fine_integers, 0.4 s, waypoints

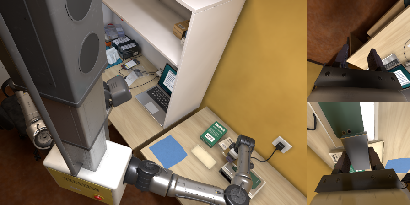R 376 -663 178, 1 0 -100, -80 60 -1, 50. L 346 216 225, 12 4 -99, 99 -1 12, 53. Base. Camera -306 -270 1316, 62 10 -78, 29 -95 10
37591,-66348,17787,-14006,28053,-64,4980,34643,21592,22487,21822,21720,1789,5322,0,0,0

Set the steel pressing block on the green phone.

33121,-74875,17410,-14465,27879,-63,3987,34675,21540,22481,21827,21725,1800,5322,15,19,0
